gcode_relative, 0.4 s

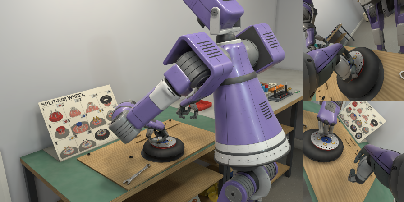R 355 -176 122, 0 -1 -100, 87 50 0, 12, tips 18 27 106, 17 66 108, 6 43 74, -10 40 66. L 356 35 67, 0 -14 -99, 57 82 -11, 2, tips 18 -34 107, 19 -58 107, 7 -44 66, -10 -41 59. Base. Camera -591 967 709, 69 -65 -31, -70 -71 -5

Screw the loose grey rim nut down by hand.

T2 G91 G1 X-1.9 Y-0.4 Z0.0 A2.2 B-5.7 C-42.3 S0.0
T2 M100 (thumb) -0.3 -1.1 -0.4
T2 M100 (index) -0.3 2.1 -0.3
T2 M100 (middle) 0.0 -0.6 -1.0
T2 M100 (ring) 0.0 -0.6 -1.1
